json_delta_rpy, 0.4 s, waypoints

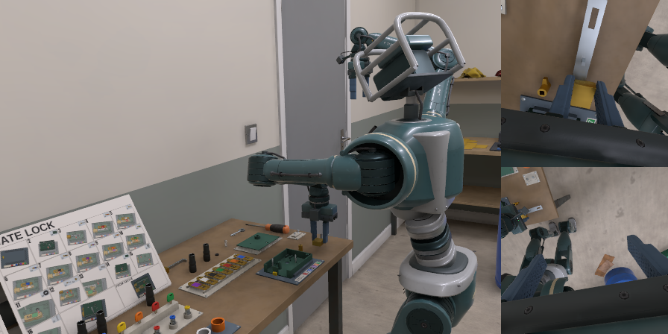R 311 -359 504, 0 0 -100, 0 -100 0, 110. L 337 -60 43, 0 0 -100, -100 -5 0, 29. Base. Camera -287 1182 595, 57 -79 -21, -82 -58 -5

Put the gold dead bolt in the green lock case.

{"right": {"position": {"x": -0.1, "y": 0.4, "z": 0.2}}, "left": {"position": {"x": 9.0, "y": 159.6, "z": 24.0}, "rotation": {"roll": 0.2, "pitch": -0.2, "yaw": -1.8}, "grip": 0.20}}
